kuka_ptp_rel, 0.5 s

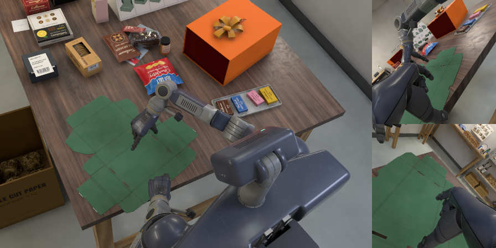R joints 14 58 -51 50 77 -84 -75, 559 -49 64, -1 0 -100, -12 99 0, 72, tips 15 -12 123, 15 106 124, 6 43 75, -10 40 66, -21 39 60. L joints 86 39 -141 130 -7 -48 37, 332 20 88, 27 -21 -94, -74 58 -34, 51, tips 15 -1 124, 15 -91 124, 6 -43 75, -10 -40 67, -21 -39 60. Torso joints 690. Base. Camera -179 476 1496, 41 -41 -82, -60 -80 10

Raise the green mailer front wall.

R: PTP_REL {A1 -2.62, A2 -2.74, A3 -0.03, A4 -7.91, A5 -0.31, A6 5.27, A7 -7.07}
R: GRIP(71.6)
L: PTP_REL {A1 -0.29, A2 1.02, A3 -2.64, A4 -4.24, A5 -4.50, A6 4.36, A7 4.91}
L: GRIP(29.6)
L: SET_thumb({thumb_x -0.3, thumb_y -11.0, thumb_z -14.0})
L: SET_index({index_x 0.1, index_y 9.3, index_z -11.3})
L: SET_little({little_x 0.3, little_y -0.4, little_z -1.4})
